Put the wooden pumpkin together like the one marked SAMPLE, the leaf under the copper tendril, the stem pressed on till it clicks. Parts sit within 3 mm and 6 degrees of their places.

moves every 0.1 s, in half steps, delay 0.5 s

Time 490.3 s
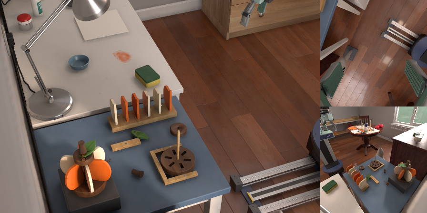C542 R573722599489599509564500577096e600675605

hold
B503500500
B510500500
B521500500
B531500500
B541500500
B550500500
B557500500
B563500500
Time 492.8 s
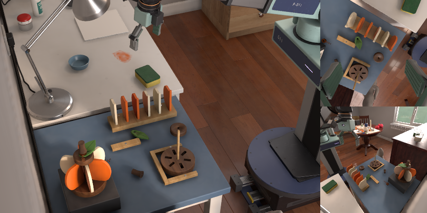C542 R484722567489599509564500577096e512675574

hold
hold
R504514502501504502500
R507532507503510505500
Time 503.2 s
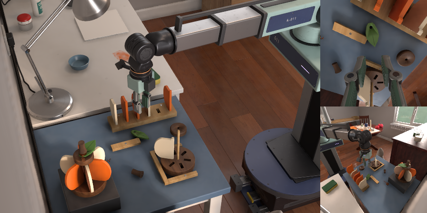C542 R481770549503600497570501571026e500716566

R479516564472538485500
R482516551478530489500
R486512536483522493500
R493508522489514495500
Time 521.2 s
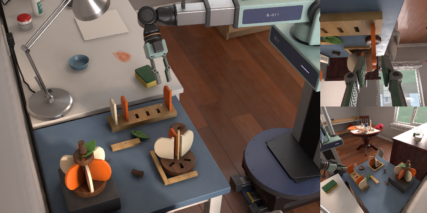C542 R500777589525568431594500534026e510738631

R514540461
R514540461
R512534465
hold
R505512489
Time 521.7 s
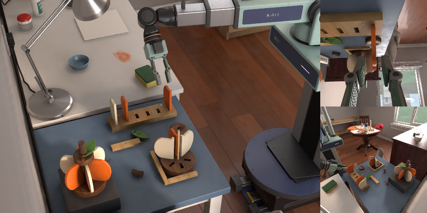C542 R500778588525568431594500534026e511739630

hold
hold
hold
R500500500500498500474
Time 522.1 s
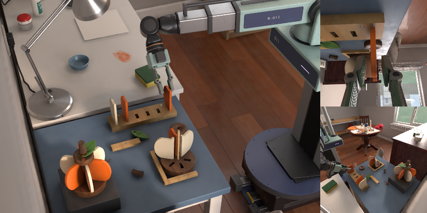C542 R502784582525568431594500534026e513744625

hold
hold
hold
hold
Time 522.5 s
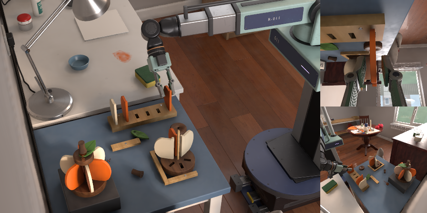C542 R503786581525568431594500534026e513745624

hold
hold
hold
R500482500
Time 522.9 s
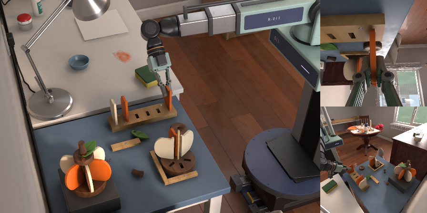C542 R503786581525568431594500535007e513745624

R500466500500502500500
R501450494500504500500
R504446488500508500500
R509448472500518500500
R515450455500530500500
R521452436500542500500
R526450426500548500500
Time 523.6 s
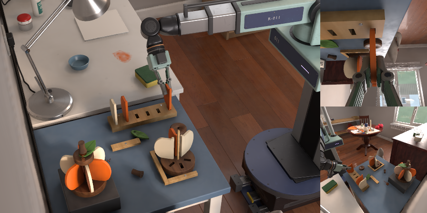C542 R503783581525568431594500534007e513743624

R528452417498552501500
R531452415498552501500
R531456412497554500500
R533456411497554500500
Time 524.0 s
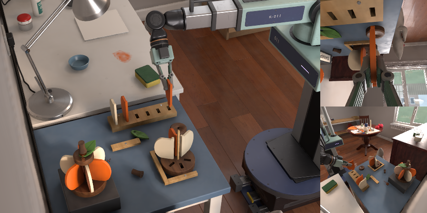C542 R504775576518569429597500524007e517736622

R534460408498554501500
R535462407498554501500
R538466405500554500500
R538468405500554500500
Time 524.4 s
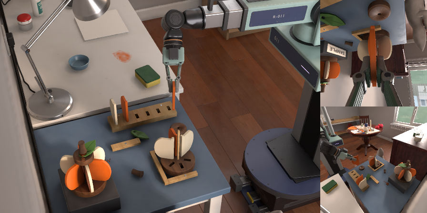C542 R509767563498569427600500497007e532730613

R538472405498552501500
R536476409498552501500
R534486416497552500500
R528494425497554500500
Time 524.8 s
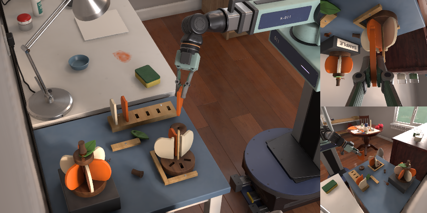C542 R514761549476569431595500467007e548725601

R522504434497554500500
R518512441498554501500
R513520449498554501500
R510528454498554501500
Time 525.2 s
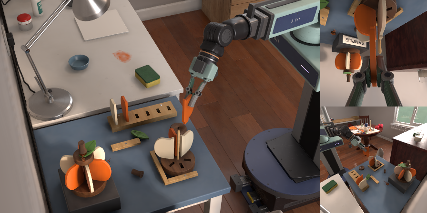C542 R520757534458569441581501442007e562722585

R505534462500554500500
R502540467500554500500
R499544471500554500500
R498550477500554500500
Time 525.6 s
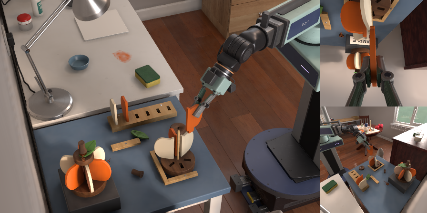C542 R524758522441568458558500419007e574722565

R496554481500554500500
R494558485500554500500
R491560487500552500500
R490560490500550500500
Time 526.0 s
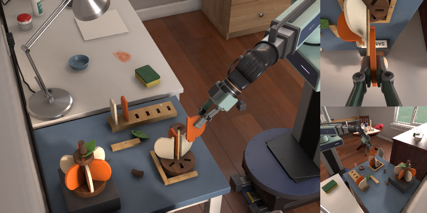C542 R525763517432568474536500407007e578726554

R491550494500542500500
R493538497500532500500
R497522500
hold
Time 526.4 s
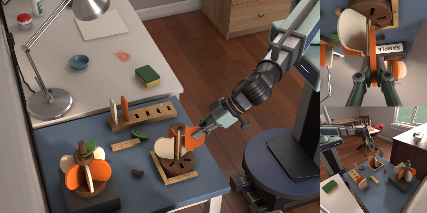C542 R524773514427568498503500400007e578734537

R500504500
hold
hold
R499504498
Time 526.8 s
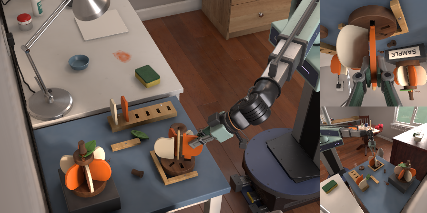C542 R523779513428568511485500401007e576739529

R499510498
R499512498
R500514500
R500516500
R500518500
R500520500
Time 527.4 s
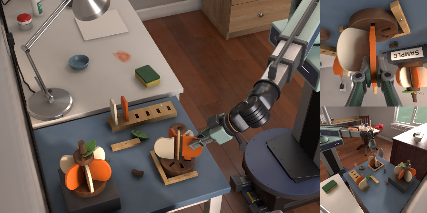C542 R523780513428568513483500402007e576741528

R500518500
R500514500
hold
hold
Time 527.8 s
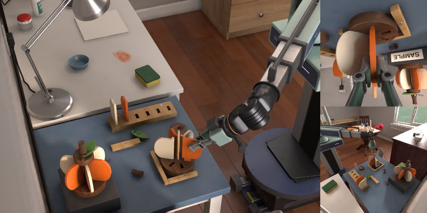C542 R522783513428568513483500402007e576743528

R500504500500500500519
hold
hold
hold
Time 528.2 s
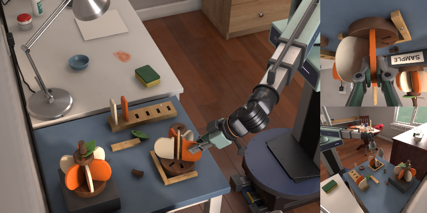C542 R522785513428568513483500402007e576745527

hold
hold
hold
hold
R502484499500506500500
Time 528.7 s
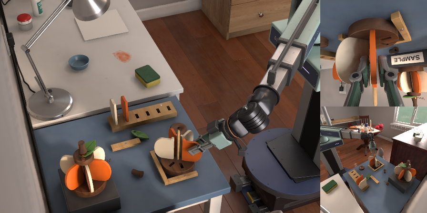C542 R522786513428568513483500402024e576745528

R502462499499512498500
R500426500499522498500
R496398508498532497500
R480384521499542496500
R464388540498548494500
R444408559496550491500
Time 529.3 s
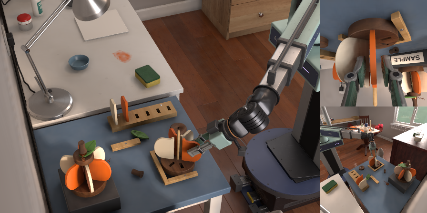C542 R522785513428568513482500402026e576745527

R426430576495550489500
R412456591494548487500
R402476600491546487500
R397492604489544488500
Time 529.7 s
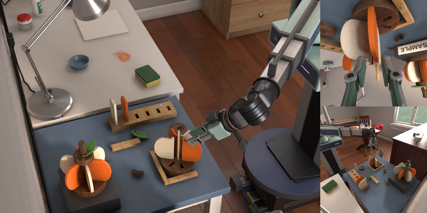C542 R522772514431569523468499405026e573733523

R392504604489542488500
R391514603489542488500
R391522603488540489500
R392528600485540489500
